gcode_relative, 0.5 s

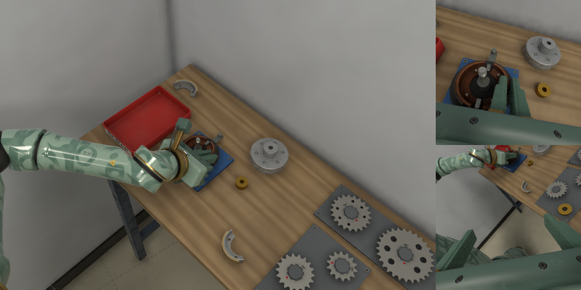R 392 -57 1081, 16 77 -62, 87 -41 -29, 110. L 605 377 879, 78 11 -62, 14 -99 1, 7. Camera 279 -40 1673, 37 44 -82, 79 -61 3

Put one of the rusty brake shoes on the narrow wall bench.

T2 G91 G1 X-8.9 Y-14.2 Z27.1 A-0.1 B0.1 C-2.5 S0.4
